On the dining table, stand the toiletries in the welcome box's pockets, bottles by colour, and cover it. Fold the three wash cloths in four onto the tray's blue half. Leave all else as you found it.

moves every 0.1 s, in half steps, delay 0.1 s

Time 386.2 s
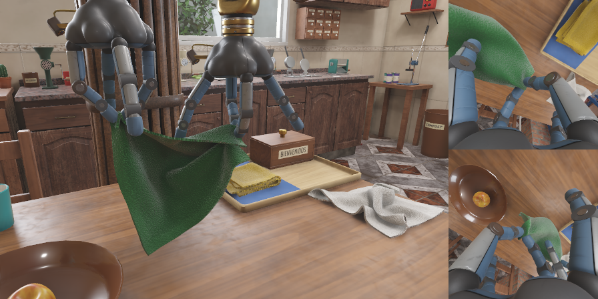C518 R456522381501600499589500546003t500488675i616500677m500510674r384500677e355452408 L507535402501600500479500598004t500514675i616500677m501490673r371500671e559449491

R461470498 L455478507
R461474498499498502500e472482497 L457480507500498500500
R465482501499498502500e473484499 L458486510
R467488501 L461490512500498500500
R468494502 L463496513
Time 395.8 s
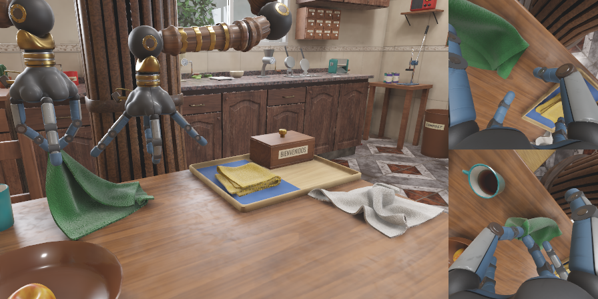C518 R401550425499600500587501549003t500488675i616500677m500510674r384500677e304452449 L454563451500600500464500593065t500542679i646500658m500458679r357500660e541476507

R513472497 L535482509498510499500
R516464496500500500500 L537478510500510500500e535476499
R519458493 L539478508502510501500e536474497
R519456493 L537480510502510501500e534476503
R519454493 L537480510500510500500e531476506
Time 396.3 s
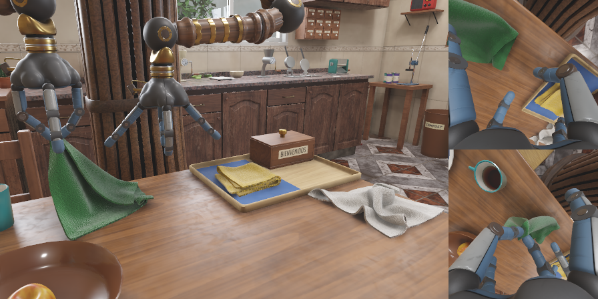C518 R405541423500600500587500549003t500488675i616500677m500510674r384500677e305451444 L464558453499600500474500596065t500543679i646500658m500458679r357500660e552469509

R519454493 L539482508501508498500e531476506
R520456495 L539484510501508498500e531476506
R522458494 L543484509500508500500
R523458492 L545486508500508500500
R525460490 L547488509500508500500
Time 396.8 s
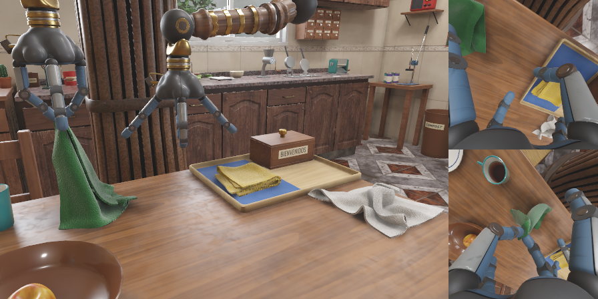C518 R410530421500600500587500549003t500488675i616500677m500510674r384500677e308450440 L474554455500600499481501598065t500543679i646500658m500458679r357500660e560464511

R528460489 L549490509500508500500
R532462488500502500500 L550492507500508500500
R535464486 L552494506500508500500
R537468487500504500500 L550496507502506501500
R539470486500504500500 L552496508502506499500e530470512
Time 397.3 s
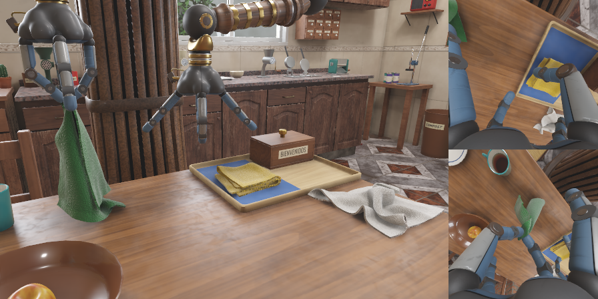C518 R419519416500600500588500547003t500488675i616500677m500510674r384500677e317451430 L489551456500600499490501599065t500543679i646500658m500458679r357500660e571455518

R543472485500504500500 L552496508501508498500e530468512
R544474483498504499500 L550494505500508500500e529470516
R543476485498506499500e544494460 L550494507500506500500e528472520
R543478485e541474447 L550494507500506500500e526472519
R544478483500504500500e543474449 L550494507500506500500e524472519
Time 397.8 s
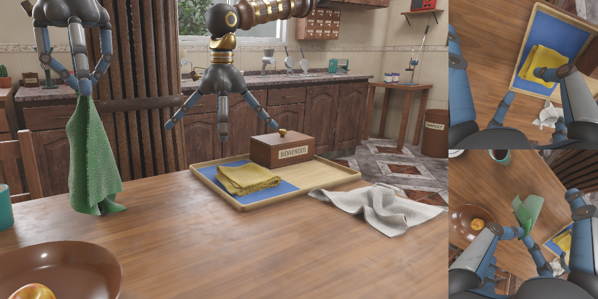C518 R429512412500600500590500543003t500488675i616500677m500510674r384500677e326452423 L502550457500600500496500600065t500543679i646500658m500458679r357500660e578448522

R544476481501506498500e545490462 L550494507500508500500e524472519
R542476482e543496470 L552494508500508500500e522472518
R541478484498504499500e543482462 L550496507500506500500e520472518
R541478484498506499500e544462452 L550496507500506500500
R544476481e543464456 L550494507500508500500
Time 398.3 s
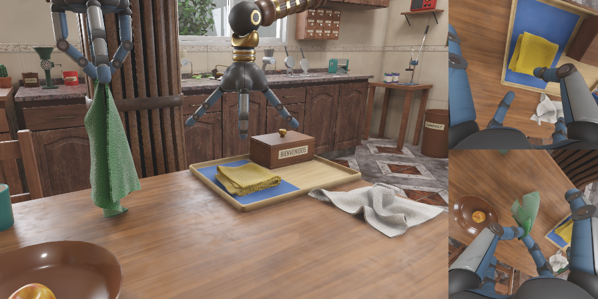C518 R442506406500600500592500540003t500488675i616500677m500510674r384500677e338447411 L516549459500600500503500600065t500543679i646500658m500458679r357500660e585440528

R544476483501504498500e546482469 L552494506501508498500
R542476482501506498500 L550496505500506500500
R540478482 L544496506500506500500
R542478482498504499500 L536494505500506500500
R542476482498506499500 L528494505
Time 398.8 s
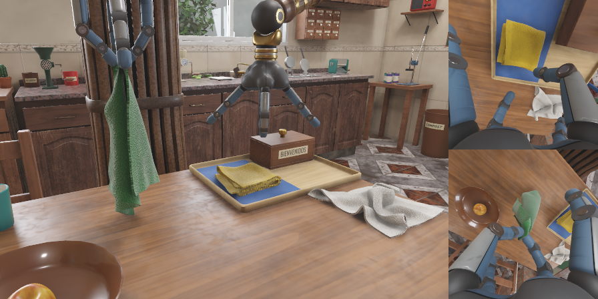C518 R454500400500600500593500535003t500488675i616500677m500510674r384500677e350441402 L529548460500600500510500600065t500543679i646500658m500458679r357500660e589433533

R541476484 L517496505500502500500
R537480485500504500500 L508498502
R531484485500504500500
R523486492
R514490495499502498500
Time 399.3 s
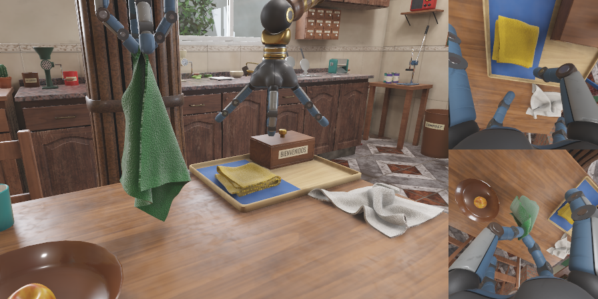C518 R465495395500600500595500531003t500488675i616500677m501510674r384500677e362439397 L534548460499600500512500599065t500543679i646500658m500458679r357500660e591431535

R507494498
hold
hold
hold
hold
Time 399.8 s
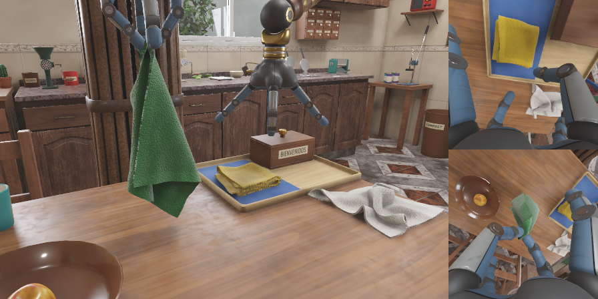C518 R468493394501600500595499531003t500488675i616500677m501510674r384500677e364438397 L534547460499600500512500599065t500543679i646500658m500458679r357500660e591431535

hold
R494500500 L498500499
hold
hold
R499498502 L498498501
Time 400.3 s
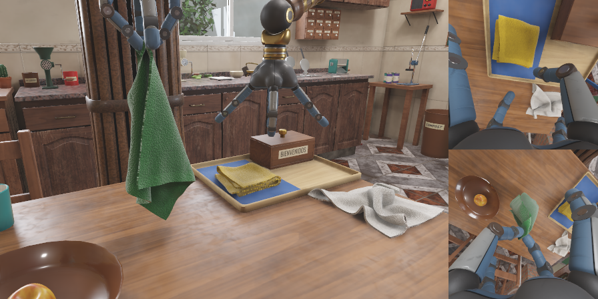C518 R467494394501600500595499531003t500488675i616500677m501510674r384500677e363438397 L534548460499600500512500599065t500543679i646500658m500458679r357500660e591431535

hold
hold
R498498501
hold
hold
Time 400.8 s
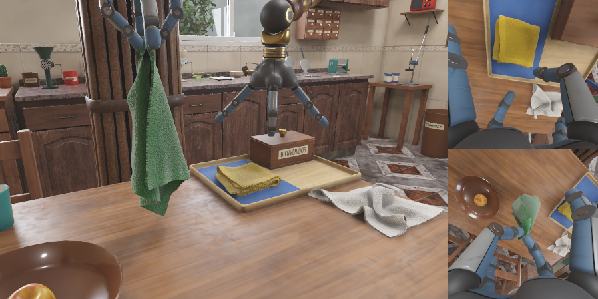C518 R467494394501600500595499531003t500488675i616500677m501510674r384500677e363438397 L534548460499600500512500599065t500543679i646500658m500458679r357500660e591431535

hold
hold
hold
hold
hold
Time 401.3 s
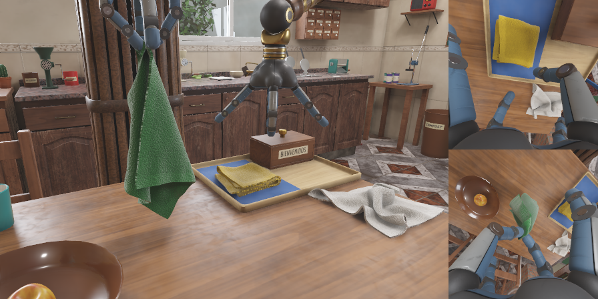C518 R467494394501600500595499531003t500488675i616500677m501510674r384500677e363438397 L534548460499600500512500599065t500543679i646500658m500458679r357500660e591431535

hold
hold
hold
hold
hold
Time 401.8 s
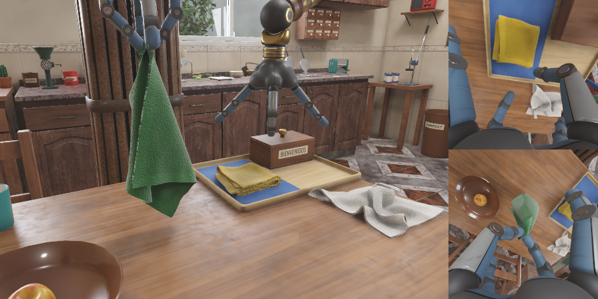C518 R467494394501600500595499531003t500488675i616500677m501510674r384500677e363438397 L534548460499600500512500599065t500543679i646500658m500458679r357500660e591431535

hold
hold
hold
hold
hold
